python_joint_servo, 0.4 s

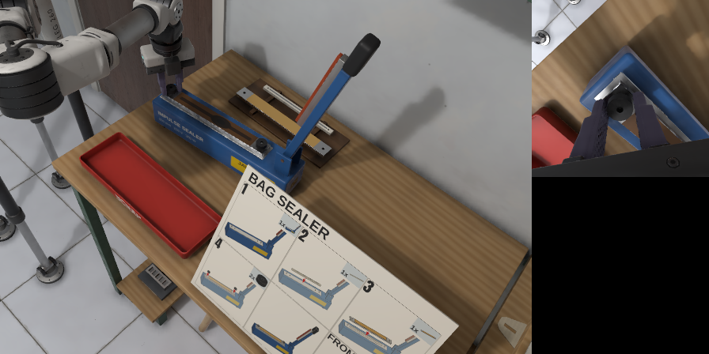R joints 35 108 -89 139 -77 77 136, 496 183 912, 0 0 -100, 54 84 0, 27. Torso joints 616. Base. Camera 1092 -437 1725, -26 53 -81, 83 55 9
arm.servo_j([0.617, 1.879, -1.550, 2.432, -1.352, 1.348, 2.369])
arm.gripper.move(0.027)
torso.move(0.616)
base.move(0.000, 0.000, 0.000)

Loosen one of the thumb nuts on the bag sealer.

arm.servo_j([0.618, 1.862, -1.543, 2.433, -1.359, 1.365, 2.190])
arm.gripper.move(0.000)
